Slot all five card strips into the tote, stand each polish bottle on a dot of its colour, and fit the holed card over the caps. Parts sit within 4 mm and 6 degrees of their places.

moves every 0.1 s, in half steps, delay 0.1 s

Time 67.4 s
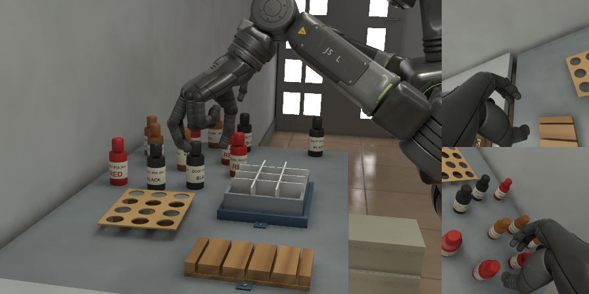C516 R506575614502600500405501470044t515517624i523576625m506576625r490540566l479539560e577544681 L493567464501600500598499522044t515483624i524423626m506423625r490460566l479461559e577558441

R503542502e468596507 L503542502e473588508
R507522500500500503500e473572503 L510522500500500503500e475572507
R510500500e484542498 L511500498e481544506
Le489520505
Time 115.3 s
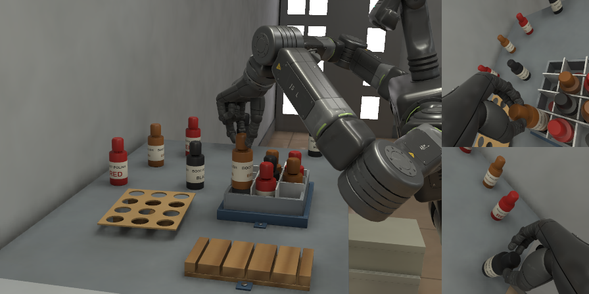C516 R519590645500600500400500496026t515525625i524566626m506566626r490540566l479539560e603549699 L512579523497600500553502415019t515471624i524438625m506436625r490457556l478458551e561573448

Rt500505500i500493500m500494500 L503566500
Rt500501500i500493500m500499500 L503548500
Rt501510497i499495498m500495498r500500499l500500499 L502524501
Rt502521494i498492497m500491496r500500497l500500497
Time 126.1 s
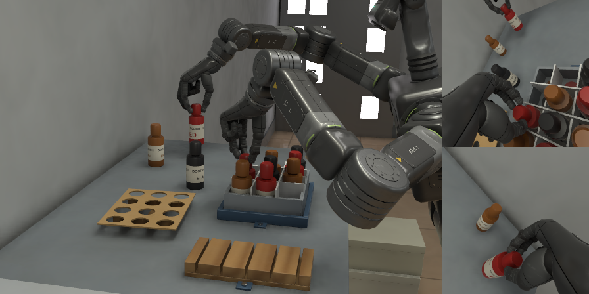C516 R487578623500600500400500491019t514527624i524561625m506562626r490540559l479541553e573538674 L514583534499600501554502416025t515474624i524434625m506434625r490457556l478458551e555574453

R576480385500476500500l500501498 L481426440500462500500t500508500i500490500m500490500r500501503
R579482382500476500500r500501499 L474454413500444500500r500502506l501502506
R578484379500476500500l500501499 L470478393498434499500r500500504l500501503
R578486379498476499500 L466490385498428499500r500499503l500500503
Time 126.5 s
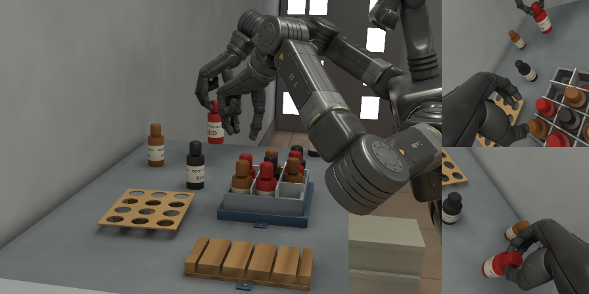C516 R501574601500600501403500476019t515527624i524561625m505562626r490541557l478542551e573533669 L510571522498600501575502433042t515482624i524424625m506424625r490459561l478460556e559570449

R577486381498476499500r499501499e485474455 L464496384498426499500r500500502l500500502
R578486383498476499500e485470448 L464496384500426500500i499500500
R578484383500476500500 L464496384498426499500l501500501
R576484385500476500500 L468494389498430499500r500501501l501500501
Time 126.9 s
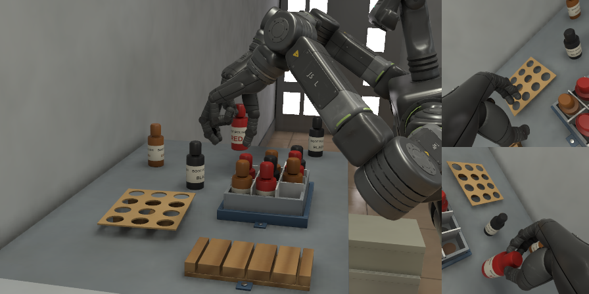C516 R516572579500600500408500461019t515527624i524561625m505562626r490542556l478542551e571527660 L504571500499600501597501476044t515483624i524424625m506424625r490458564l478460558e568569444

R573486390500476500500 L470496398498434499500
R560488408497480500500 L476496417498446499500r500501501
R545490434497486500500 L482498443497462500500r500501501l500501501
R528492464 L490496469497478500500
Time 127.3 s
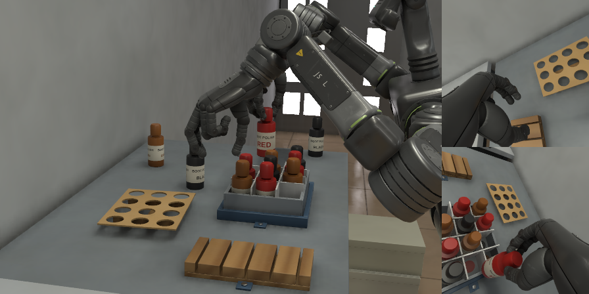C516 R530570558500600500415500447019t515527624i524561625m505562626r490542556l478542551e568524649 L498570480500600501598500518044t515483624i523424625m506424625r490460565l479461559e570569443

Lr500500501
L501496498
hold
hold
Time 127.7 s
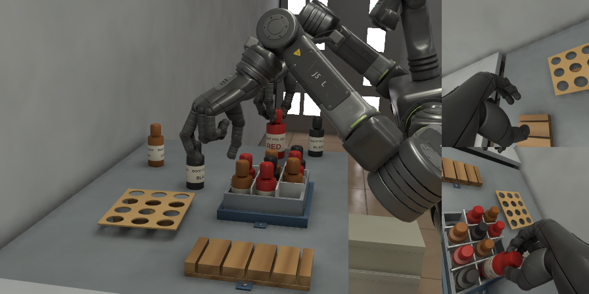C516 R531569556500600500415500447019t515527624i524561625m505562626r490542556l478542551e568523648 L498570478500600500598500522044t515483624i523424625m506424625r490460566l478461560e569569443

R503510500500500503500
R503522500501500506500
R506540499e497504498
R504550501 Le505496496
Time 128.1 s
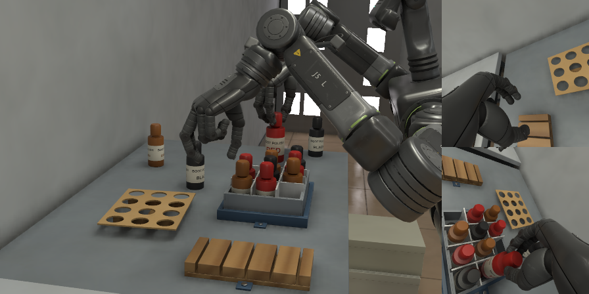C516 R531573556498600500415498447019t515527624i524561625m505562626r490542556l478542551e567524648 L498570478500600500598500522044t515483624i523424625m506424625r490460566l478461560e569569443

R503566502
R502574501
R503568502
R504548501
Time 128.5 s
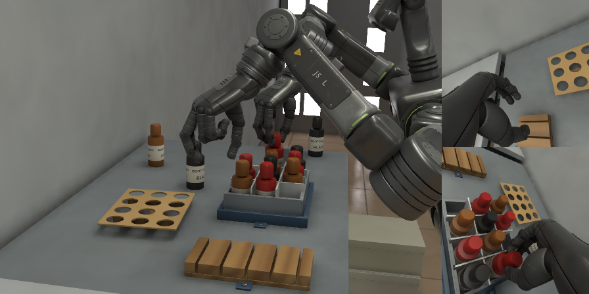C516 R531588556498600500415498447019t515527624i524561625m505562626r490542556l478542551e564528647 L497570478500600500598500522044t515483624i523424625m506424625r490460566l478461560e570568443

R503522502
R502506501
hold
hold
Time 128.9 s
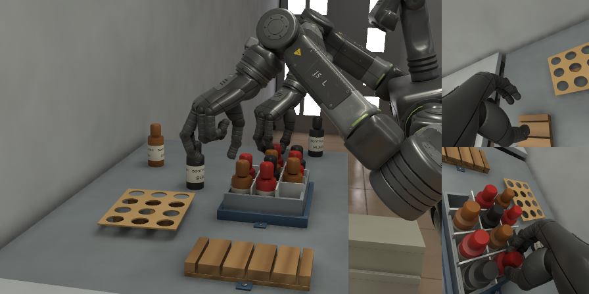C516 R531590556498600500416498447019t515527624i524561625m505562625r490542556l478542551e564529647 L498570478500600500598500522044t515483624i523424625m506424625r490460566l478461560e570568443

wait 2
Rt502520494i498490496m500490496
R503494502t501507499i499496499m500497499
R503480502t500499500i500501500m500501500
R503462502t500499500i500501500m500501500
R498440503t500499500i500502500m500502500
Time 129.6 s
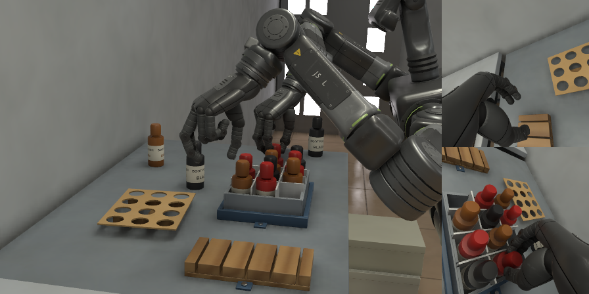C516 R531588556498600500415498447022t514525625i525562626m505563626r490542556l478542551e564528648 L497570478500600500598500522044t515483624i523424625m506424625r490460566l478461560e570568443

R490430510500504500500t500498500i500502500m500502500
R464448531500512500500t500495500i500507500m500506500r500499501l500499501e513486509
R436472553500520500500t500491500i500512500m500511500r501497503e507498515
R406492573500530500500t501493500i499511500m501510500r500499506l501498505e501510520
